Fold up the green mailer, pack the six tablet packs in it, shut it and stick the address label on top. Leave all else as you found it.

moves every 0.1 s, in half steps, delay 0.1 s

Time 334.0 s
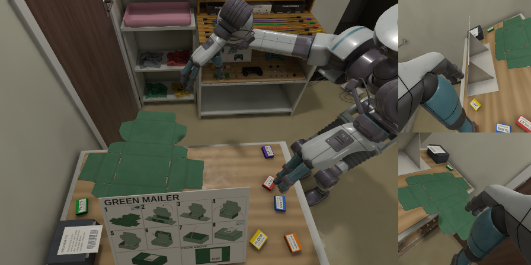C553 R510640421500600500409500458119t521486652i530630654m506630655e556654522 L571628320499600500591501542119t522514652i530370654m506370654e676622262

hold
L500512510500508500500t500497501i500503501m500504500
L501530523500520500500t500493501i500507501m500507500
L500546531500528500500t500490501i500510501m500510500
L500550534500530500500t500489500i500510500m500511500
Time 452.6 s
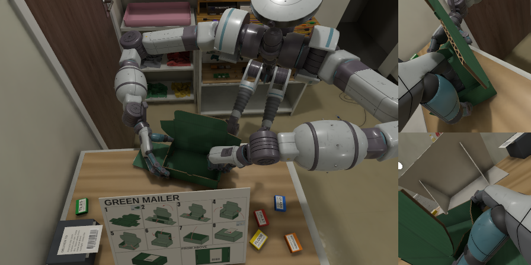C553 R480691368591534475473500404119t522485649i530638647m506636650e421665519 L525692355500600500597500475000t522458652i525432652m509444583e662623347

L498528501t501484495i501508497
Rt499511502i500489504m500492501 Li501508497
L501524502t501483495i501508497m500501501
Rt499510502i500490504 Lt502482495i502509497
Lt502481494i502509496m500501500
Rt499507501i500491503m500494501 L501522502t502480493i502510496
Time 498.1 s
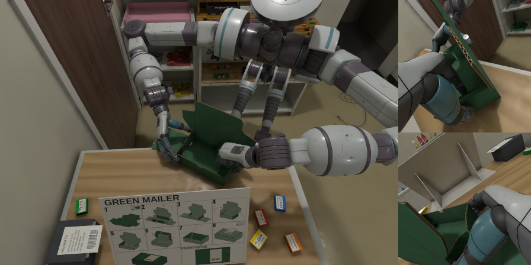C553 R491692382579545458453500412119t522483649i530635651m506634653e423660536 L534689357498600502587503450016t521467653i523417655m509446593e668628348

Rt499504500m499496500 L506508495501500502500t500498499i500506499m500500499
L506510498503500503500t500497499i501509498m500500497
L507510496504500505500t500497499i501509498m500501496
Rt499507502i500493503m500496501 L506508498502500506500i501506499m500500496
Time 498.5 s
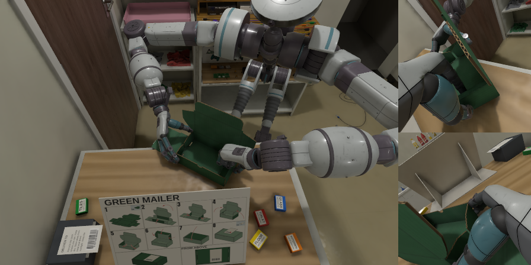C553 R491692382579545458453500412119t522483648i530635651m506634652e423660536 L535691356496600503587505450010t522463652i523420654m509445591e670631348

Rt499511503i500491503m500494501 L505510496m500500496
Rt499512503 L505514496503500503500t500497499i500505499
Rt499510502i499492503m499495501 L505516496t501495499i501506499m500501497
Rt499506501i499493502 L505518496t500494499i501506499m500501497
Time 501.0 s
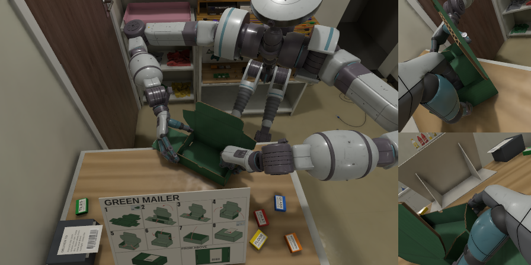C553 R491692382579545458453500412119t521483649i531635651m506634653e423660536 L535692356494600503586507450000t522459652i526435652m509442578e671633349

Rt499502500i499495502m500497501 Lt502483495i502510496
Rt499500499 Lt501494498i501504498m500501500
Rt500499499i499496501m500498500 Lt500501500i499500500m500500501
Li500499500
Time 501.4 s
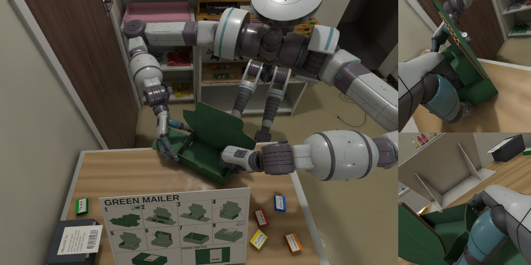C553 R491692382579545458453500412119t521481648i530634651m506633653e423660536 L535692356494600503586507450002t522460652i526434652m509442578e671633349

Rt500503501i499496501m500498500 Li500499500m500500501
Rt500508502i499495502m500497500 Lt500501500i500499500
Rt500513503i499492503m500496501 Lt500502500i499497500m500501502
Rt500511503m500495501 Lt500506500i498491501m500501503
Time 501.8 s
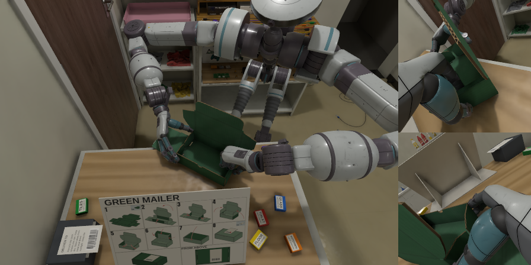C553 R491692382579545458453500412119t521483649i530635651m506634652e423660536 L535693356493600504586508450005t521462652i525431653m508441578e671634349

Rt500509502m500495501 Lt500506500i498487501m500503508
Rt500506501i499493502 Lt500503501i498487502m500504514
Rt500504501i500494502m500496501 L502512499m500503513
Rt501502500i500495502m500497501 Li499498501m500501517
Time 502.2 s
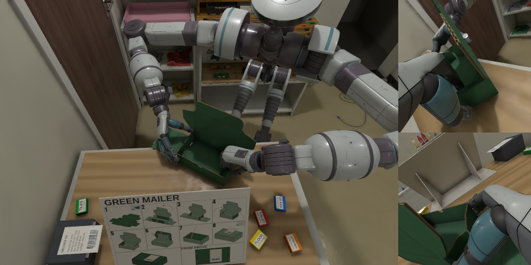C553 R491692382579545458453500412119t521484649i530635651m506634653e423659536 L535692356493600504586508450015t521467653i523416655m509447583e672634349

Rt501501500 Li500502500m500499516
Rt501501500 Lm499498516
Rt501501500m500498500 Lm499496516
Rt501501500 Lm499495516
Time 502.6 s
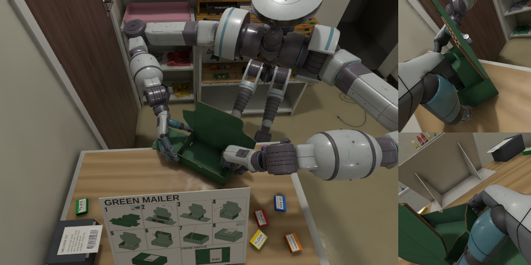C553 R491692382579545458453500412119t521482648i530635651m506634653e423660536 L536691355491600503586509450013t521466653i523416655m509450589e673634349

R500502497503498500500t501501500 Lt500499500i500501500m499495508
R502502496504498499500t501503501 L496524501t501493499i501507499m499496503
R502500496506496498500t501505502i500494502m500497501 L496522501t501486497i502514497m499497500
R503500495506496495500t501506502 Lt502478493i504522493m500498499
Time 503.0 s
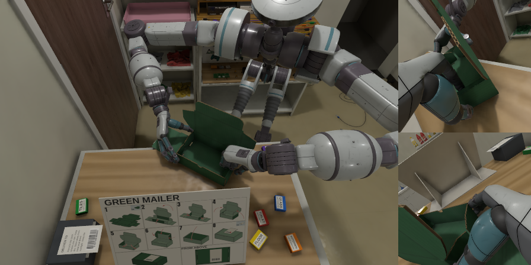C553 R491692382579546459454502411119t520482649i530635651m506634653e423660535 L535691355491600503586509450005t522460652i523422654m509448586e672634349

R503500495506494495500t502505501 L498516501t501482494i503519494m500499498
R505502496507494496500t503502500i500495501 L498514501t503476491i503517493m500499497
R506502495507494496500t503500499i499496501m500497500 Lt503476491i502513495m500500497
Lt503473490i502514495m500500497
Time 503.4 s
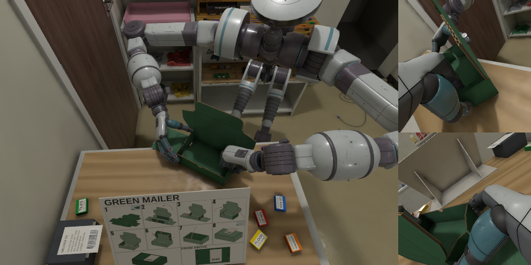C553 R491692382581545463456505410119t519483648i530634651m506634653e423660534 L535692355493600503586508450000t522456651i525433651m509445582e672633349

Rt504504501i499496502m500496500 Lm500499497
Rt504510503i500492503m500494501 Li503515494
Rt504515504i500489503m500493501
Rt504513504i500489504
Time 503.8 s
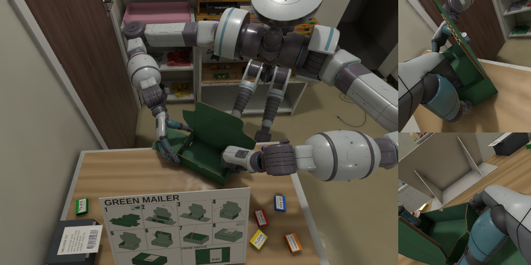C553 R491692381582545464457506410119t519484649i529634651m506634652e423660534 L536692355493600504586508450000t522455651i526432652m509444579e672634349

Rt505511502i500491503
Rt505509502i500492503m500494501
Rt505507501i500493502m499495501
Rt505505501i500494502
Rt505504501m499495501
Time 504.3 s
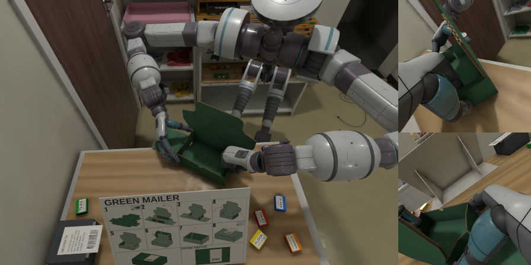C553 R491692382582545464457506410119t520484649i529635651m505634652e423660534 L536692355493600504586508450000t522455651i525432652m509444579e672634349

Rt505505501 Lt503478492i501513495
Lt503483494i501509497
L497512503t503485495i501506498
Rt505506501 L497516503t503487496i501504499
Rt505507502i500493503 L497520503t502489497i500503499
L497524503t500490497i500505498e499502498
Rt505508502m500494501 L497528503
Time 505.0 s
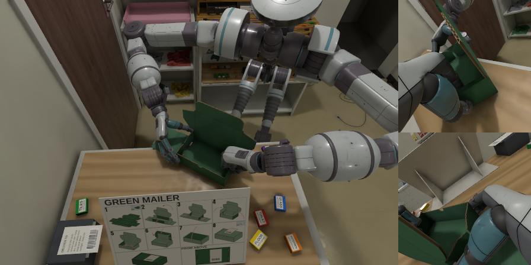C553 R491691382582545464457506410119t520484649i529636651m505634652e423661534 L536692355493600504586508450000t522456652i525431652m509443578e672634349

Rt505507501m500495501 L497530503i501506498
Rt504504500i500493502 L497534503t501487496i501507498
Rt503502500m499496501 Lt501485495i501509497
Lt501484495
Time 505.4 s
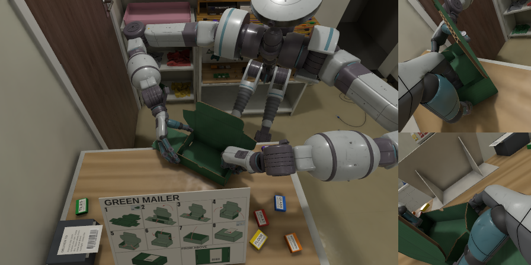C553 R491691382582545464457505410119t521484648i529635651m506635652e423661534 L535693355493600503586508450000t522457652i525432652m509443576e671633349

Rt503506502i500493503m499494502
Rt503511503i500491503m500493501 Lt501485495
Li501507497
Rt504508502i500492503m500494501 Lt501489497i501504499
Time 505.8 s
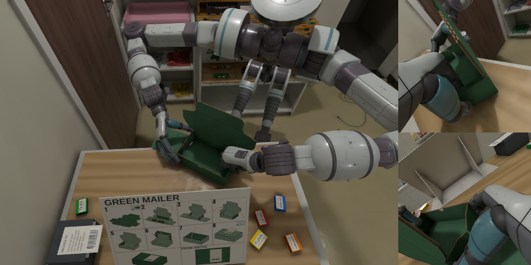C553 R491691382582545464457506410119t520484649i529635651m506635652e423661534 L535693355493600503586508450000t522457652i525433652m509443576e671633349

Rt504506501i500493502 Lt500491498i500502500
Rt504504500i500494502m499495501 L500530503t500495499i500501500m500501502
Rt504502500 L500528503t500499500i500501500m500500501
Rt503504500 L500526503
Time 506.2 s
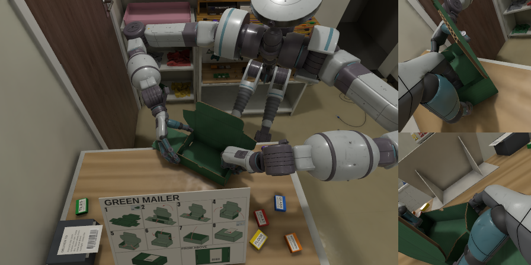C553 R491691382582545464457506410119t520483649i530635651m505635652e423661534 L535693355493600503586508450001t522459652i525432652m509443575e671633349

Rt503508502i500493503m499494501 L501524502t500499499i500500499
Rt503511503i500492503m500493501 L501522502t500497499i500501499
Rt503512503i500490503 L503520500t500497499i500500499
Rt503511503i500491503 Lt500501500i499496501m500501503
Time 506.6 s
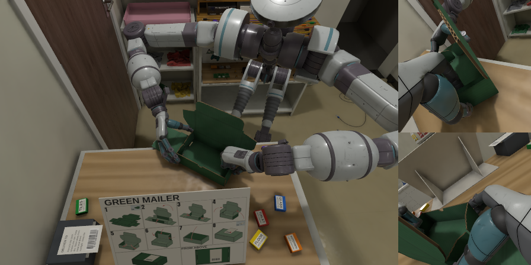C553 R491692382582545464457506410119t520484649i530634651m506634652e423661534 L535693356493600503586508450002t522460652i525432651m509443574e671633349

Rt503509502i500493502m499494501 Lt500503499i499493501
Rt503508501 Lm500501504
Rt503506501i500494502m499495501 L503518500t501502499i500498500
Rt503505501 Lt500501500m500501505
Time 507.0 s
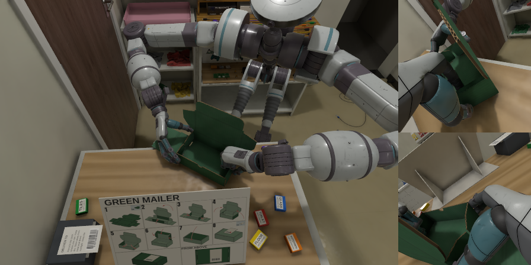C553 R491692382582545464458506410119t520484649i530634651m505634652e423661534 L535693356493600503586508450008t522464651i524426652m509444574e671634349

Li500501500m500501506
Rt503506501 Lt500500501
Lm500500506
Lm500500507
Lm500500507
L502520499
Rt503507502
L502518499
L502516499
L502512499
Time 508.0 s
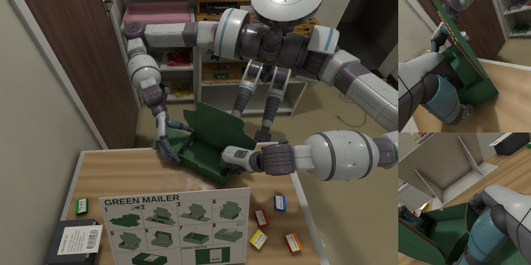C553 R491692382582545464457506410119t520484649i530634651m505634652e423661534 L535693356493600503586508450008t522463652i524427652m509443578e671634349

Rt503506501 L502510499
Rt503504500i500495502
Rt503503500m499496501 Lm499500504
Lm499500503
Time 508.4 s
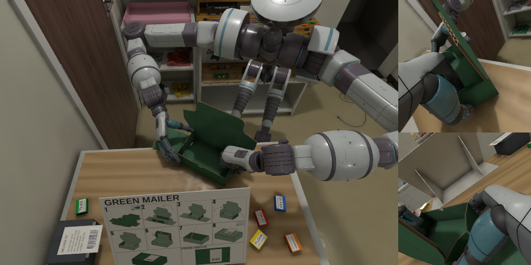C553 R491692382582545464457506410119t521483649i530634651m505634652e423661534 L535692356493600504586508450008t522463652i524427652m509444579e671634349

Rt502506501i500494502m500495501
Rt502507502 Lm500500502
Rt502508502i500494502 L502510499
L502508499
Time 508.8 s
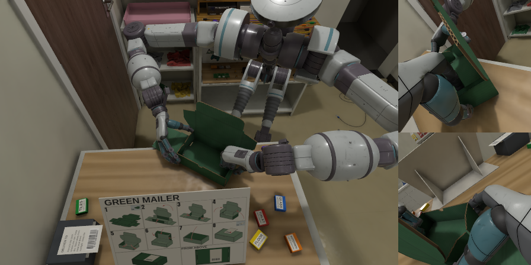C553 R491692381582545464457506410119t520483649i530634651m506634652e423661534 L535692356493600504586508450008t522463652i524427652m508443579e671634349

L502506499m500501501
Rt503506501
Rt503505501m499495501
Rt502504501
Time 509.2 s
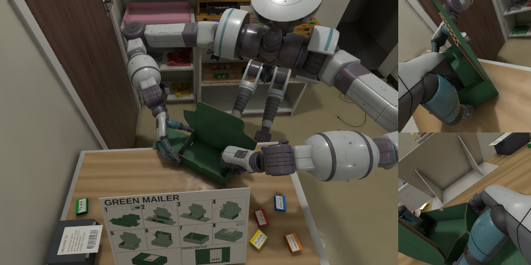C553 R491692381582545464457506410119t521483649i530634651m506634652e423661534 L535692356493600504586508450008t522464652i524427652m508444579e671634349

Ri500495502 Lm501500500
Rm499496501 Lt500499500
Rt502504500 L502502499
Rt502503500i500496502 L502498499t500499499
Rt502502500m499497501
Rt501502500 Lm499501500
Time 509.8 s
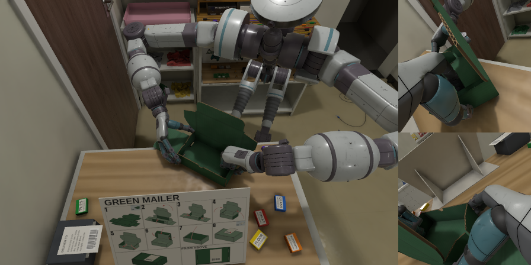C553 R491692381582545465457506410119t522483648i530633652m505632653e423661533 L535692355493600504586508450009t522464652i524427652m509444579e672634349

Rt500499499i500497500m500499500 Lm499500499
Rt500501501i500496502m500498501 Lt501497500
Rm501498501
Rt500502501i500496502 Lt501496500
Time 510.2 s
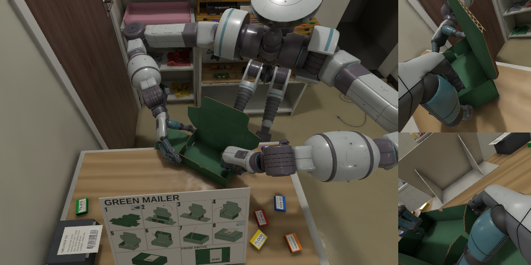C553 R491692381582545465457507410119t521482648i530631653m505630654e423661533 L535692355493600504586508450010t522466652i524426652m508444578e672634349

Ri500495502m501498501 Lt501495499
Rt501503501i500494502m500498501 Lt501494499
hold
Rt501502501 Lt501494499
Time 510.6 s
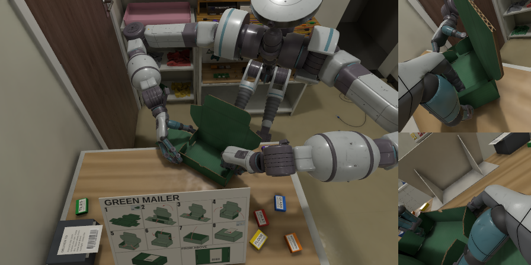C553 R491692381582545465457507410119t521484649i530626655m506628655e423661533 L535692355493600504586508450009t522465652i524426653m508444578e672634349

Rm500499500 Lt501494498
R501500502500502500500t501499500i500501499m500501499 Li500501499
R502500506497504500500t500494498i500511495m500509495 Lt501494498i500502499
R504498507496506498500t500488495i500518491m500513493 Lt501494498
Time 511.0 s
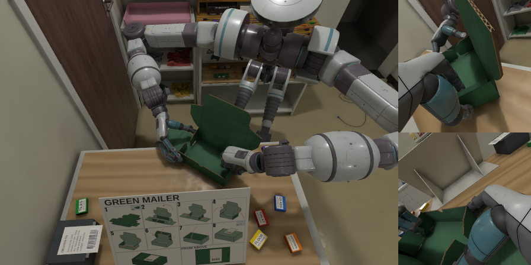C553 R491692381582545463456507410119t521481649i530629653m506630653e423661534 L535692355493600504586508450009t522464652i524426652m508443578e671634349

R505498509495506497500t504485493i500518489m500515491
R506498508493506498500t501490494i500513491m500513492
R508502509493506498500t499495496m500509494 Lt501494499
R508500509495506497500 Lt501495499i500503500
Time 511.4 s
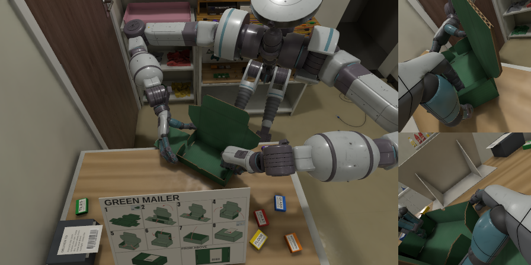C553 R493691383581542458453503412119t522467641i530648642m506648643e423659536 L535692356493600504586508450008t522463651i524426652m508443578e671634349

R509500508495506497500t499499499 Lm501500500
R511500507493506498500
R515502503493506498500
R514502499e503520497
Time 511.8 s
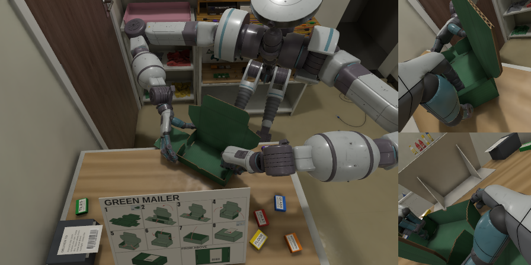C553 R495691384579538453449500414119t521467641i530649641m506649642e424661538 L535692356493600504586508450007t522462652i524426653m509443578e671634349

R515502493499502498500e501522492
R512500490i500499500e498518491 Lt502495500i501503499m499500501
R512504493e501520489
R508502494t500502501i500498501e499512493
